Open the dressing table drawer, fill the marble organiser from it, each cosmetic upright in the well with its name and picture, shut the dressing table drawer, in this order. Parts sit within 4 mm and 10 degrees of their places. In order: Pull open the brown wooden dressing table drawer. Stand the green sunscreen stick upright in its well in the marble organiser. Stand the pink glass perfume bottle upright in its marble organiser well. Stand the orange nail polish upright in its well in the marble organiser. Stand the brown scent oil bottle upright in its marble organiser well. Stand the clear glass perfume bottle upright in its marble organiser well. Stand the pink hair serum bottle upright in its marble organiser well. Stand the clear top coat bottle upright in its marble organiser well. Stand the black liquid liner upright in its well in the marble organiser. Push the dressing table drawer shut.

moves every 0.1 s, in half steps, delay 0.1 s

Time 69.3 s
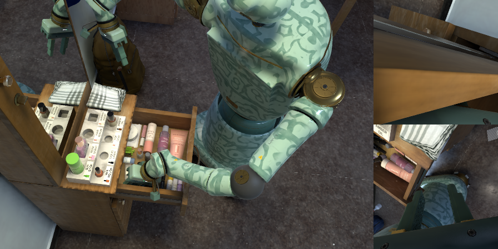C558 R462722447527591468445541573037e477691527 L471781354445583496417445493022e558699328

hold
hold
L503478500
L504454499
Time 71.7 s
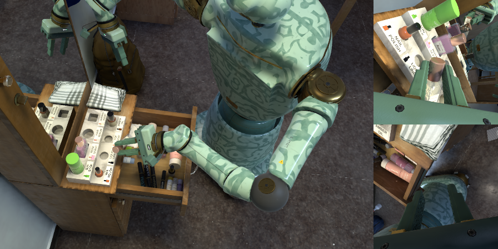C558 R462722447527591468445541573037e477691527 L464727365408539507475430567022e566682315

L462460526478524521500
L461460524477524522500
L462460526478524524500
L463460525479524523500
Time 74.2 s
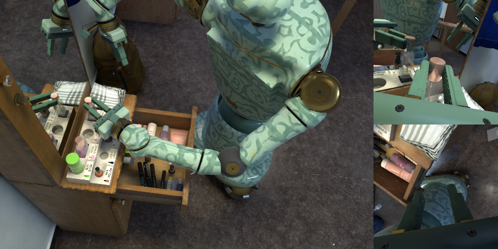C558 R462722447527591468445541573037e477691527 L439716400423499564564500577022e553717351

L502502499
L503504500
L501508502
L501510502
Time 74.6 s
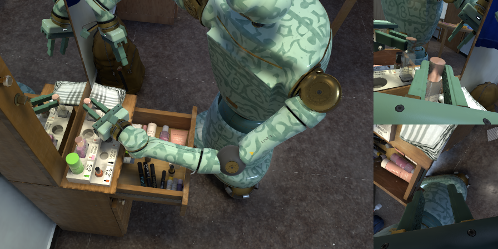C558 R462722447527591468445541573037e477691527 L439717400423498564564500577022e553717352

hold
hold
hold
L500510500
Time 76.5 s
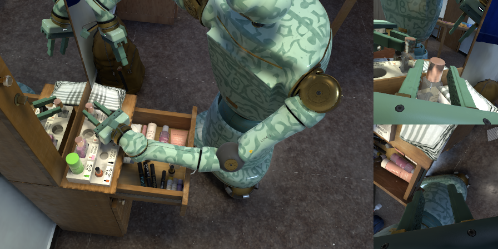C558 R462722447527591468445541573037e477691527 L439724400424498564564500576037e553719355

L524488482
L519490486
L511494492
hold
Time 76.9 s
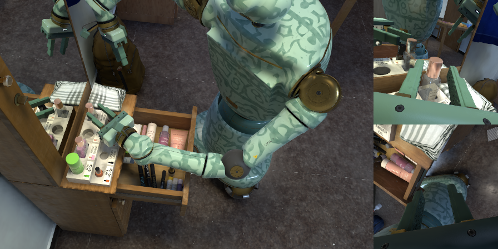C558 R462722447527591468445541573037e477691527 L443722396423498564564500577037e557721350

hold
hold
L501496502501498502500
L500490497503498500500
L498480494510496500500
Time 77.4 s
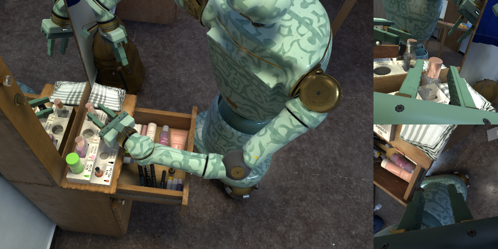C558 R462722447527591468445541573037e477691527 L443721396423498564564499577037e557721349

L496468485517492500500e505498494
L496456481525488497500e506496485
L498444474532484493500e509494478
L500442470541484492500e512496476
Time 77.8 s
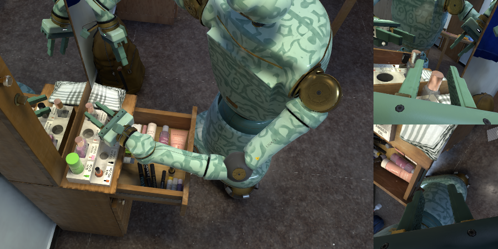C558 R462722447527591468445541573037e477691527 L443714393419491558559487580037e558720348

L502440466549482489500e513494473
L504444462554482482500
L511450462561482478500
L517464462564484472500
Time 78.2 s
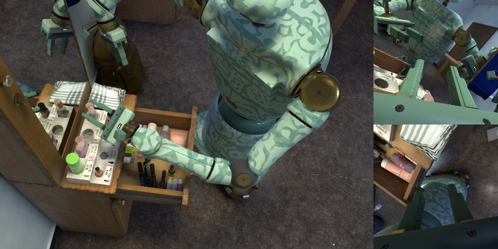C558 R462722447527591468445541573037e477691527 L443703385411482542545453576037e561719342

L522482466567484466500e522490466
L529502471566484458500
L539524481566486451500
L548542491562486446500e524484462
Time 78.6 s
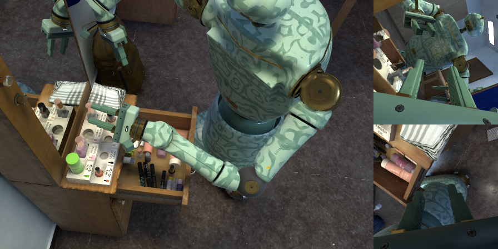C558 R462722447527591468445541573037e477691527 L448701379404492525519414547037e565717335

L560560500558488440500e524480462
L574572510550488436500e525480464
L590578518543490433500e525480467
L604582523534490432500e525478469
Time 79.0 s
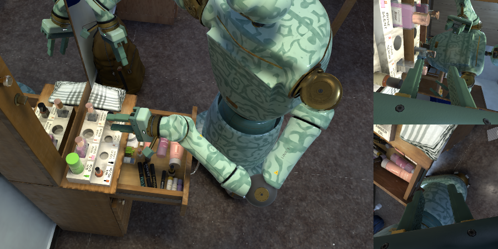C558 R462722447527591468445541573037e477691527 L462714380405526520475404510037e571713327

L613580521526492434500e523478471
L619574519518492437500e521478472
L619566516512494442500e519482476
L614552513506496448500e517482480
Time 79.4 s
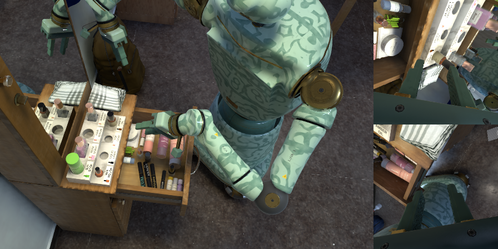C558 R462722446527591468445541573037e477691527 L486730383425562522435425491037e576710321

L606542509501498454500e515484484
L594532505499500461500e512486486
L577524503499500468500e509488488
L557516500498500477500e506490491
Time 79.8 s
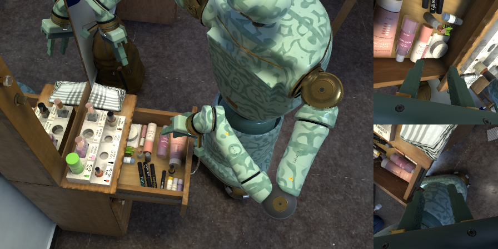C558 R462722447527591468445541573037e477691527 L507738385447582522415448490037e580707317

L534508499496502485500e504494495
L516504501e499496498
hold
hold
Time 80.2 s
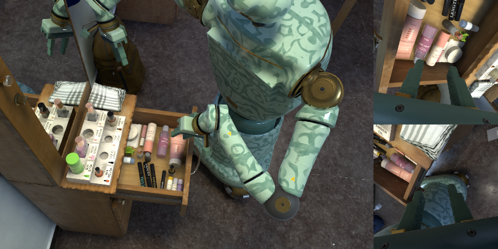C558 R462722447527591468445541573037e477691527 L514740385454587520411455491037e581706316

L500498500
L500498500500500500505
L488508501502502496500
L472526503504506489500
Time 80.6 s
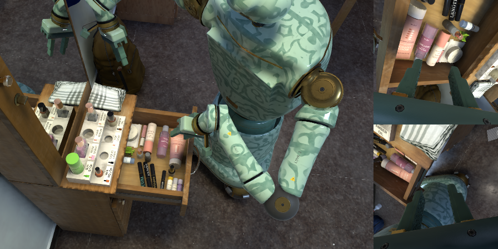C558 R462722447527591468445541573037e477691527 L514740385455587521411456491042e581706316

L455544506504512482500
L440556507506516478500
L433560507507518475500
L430562507508518474500
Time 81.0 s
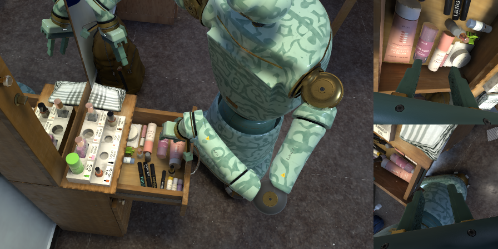C558 R462722447527591468445541573037e477691527 L503750386469591528405468498042e574707320

L434562509507516475500
L437564509505516476500
L454558512504512482500
L474548512
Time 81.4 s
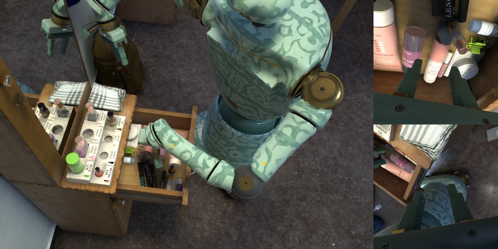C558 R462722447527591469445541573037e477691527 L490763388490593534401486509042e560708331

L492530509502502499500
L498514504
hold
hold
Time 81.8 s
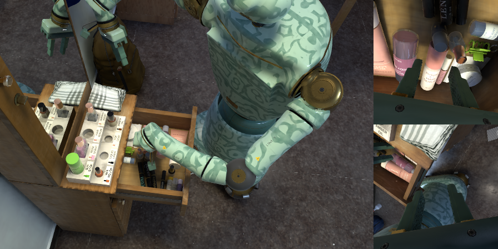C558 R462722446527591468445541573037e477691527 L488769390492593536401488510042e556710338

L501500502
L500514507498500501500
L500530513497502500500
L498538514
L498536514
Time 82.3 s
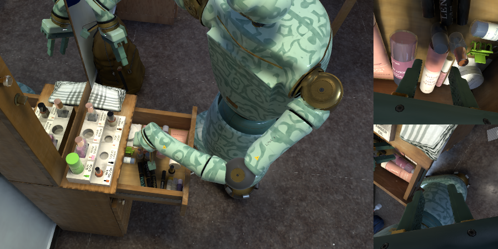C558 R462722447527591468445541573037e477691527 L487772391492593535401488511042e556712339

L498530511
L498524511
L500516507
hold
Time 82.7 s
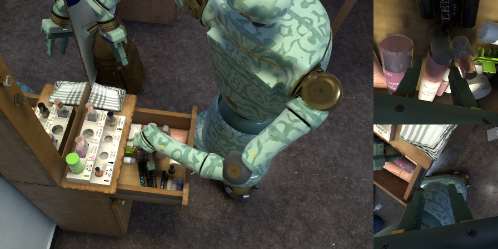C558 R462722447527591468445541573037e477691527 L487779394493593535401488511042e555715344

hold
hold
L500498500498500501486
hold
L500498500500500500500
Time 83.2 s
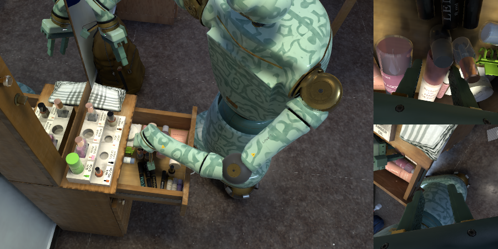C558 R462722447527591468445541573037e477691527 L487780394492594534401488511037e555715344

hold
hold
L501498502
hold
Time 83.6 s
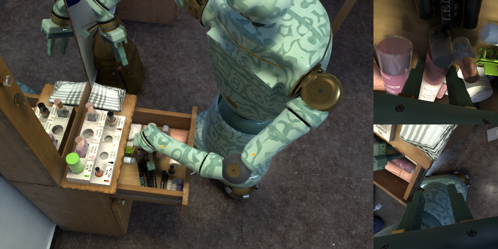C558 R462722447527591468445541573037e477691527 L487780394493594534401488511033e555715344

hold
hold
L504470499
L507440500
L509416498
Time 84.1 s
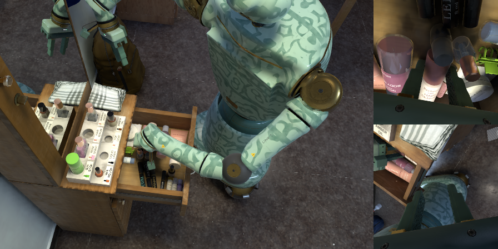C558 R461722447527591468445541573037e477691527 L487778394492594534401488511033e555714343

L510410500
L509406498500502500500
L506406498498504504500
L494416495488510511500
